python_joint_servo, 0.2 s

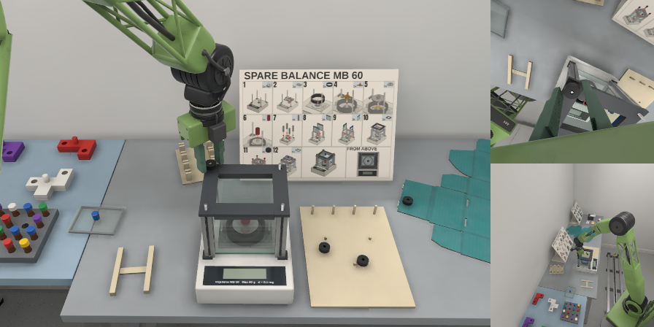R joints -2 22 116 0 42 110, 702 24 204, 0 0 -100, 95 -31 0, 35. Torso joints 577. Base. Camera 141 -451 814, 64 44 -64, 56 -83 -1
arm.servo_j([-0.038, 0.384, 2.031, 0.000, 0.727, 1.923])
arm.gripper.move(0.035)
torso.move(0.577)
base.move(0.000, 0.000, 0.000)

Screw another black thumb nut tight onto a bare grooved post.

arm.servo_j([-0.032, 0.362, 2.006, 0.000, 0.774, 1.830])
